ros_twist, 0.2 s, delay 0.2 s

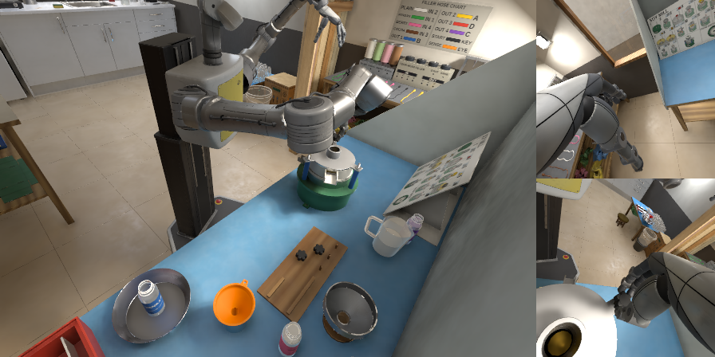R 523 47 987, 1 -2 -100, -60 80 -2, 23, tips 15 31 134, 26 70 135, 7 71 135, -11 45 63. L 385 555 1197, 0 0 -100, -100 0 0, 104, tips 9 10 133, 25 -112 135, 7 -113 135, -11 -113 131. Base. Camera 501 -834 1464, -19 74 -65, 95 30 7

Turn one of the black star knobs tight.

right_twist: {linear: {x: 0.000, y: 0.000, z: 0.000}, angular: {x: 0.01, y: 0.02, z: -1.62}}
right_gripper: {position: 0.008}
right_thumb: {thumb_x: 0.000, thumb_y: 0.000, thumb_z: 0.000}
right_index: {index_x: 0.000, index_y: 0.000, index_z: 0.000}
right_middle: {middle_x: 0.000, middle_y: 0.000, middle_z: 0.000}
right_ring: {ring_x: 0.000, ring_y: 0.004, ring_z: -0.005}
left_twist: {linear: {x: -0.002, y: 0.000, z: 0.001}, angular: {x: 0.00, y: 0.00, z: 0.00}}
left_gripper: {position: 0.104}
left_thumb: {thumb_x: 0.000, thumb_y: 0.000, thumb_z: 0.000}
left_index: {index_x: 0.000, index_y: 0.000, index_z: 0.000}
left_middle: {middle_x: 0.000, middle_y: 0.000, middle_z: 0.000}
left_ring: {ring_x: 0.000, ring_y: 0.000, ring_z: 0.000}
cmd_vel: {linear: {x: 0.000, y: 0.000}, angular: {z: 0.00}}
